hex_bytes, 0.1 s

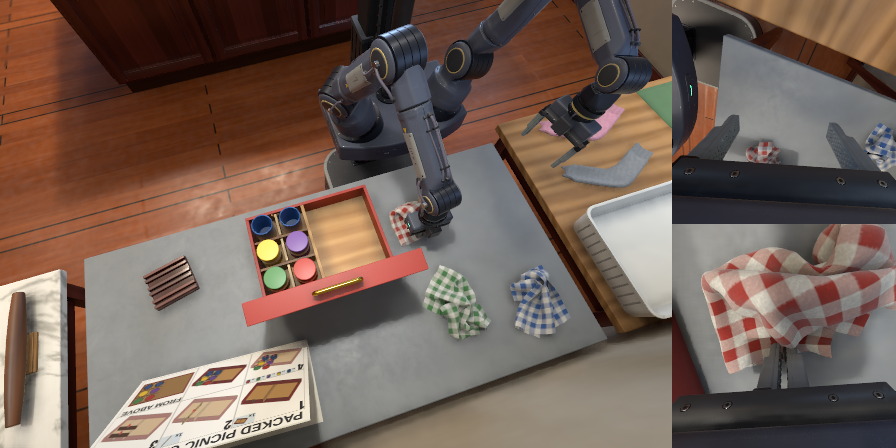R 228 916 345, 0 100 0, 95 0 30, 6. L 517 740 513, -20 98 -7, 53 5 -84, 100. Base. Camera 1730, -2 93 38, 100 2 0

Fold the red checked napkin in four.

8017F97D87E780C801FD8800800800800800800164800800800
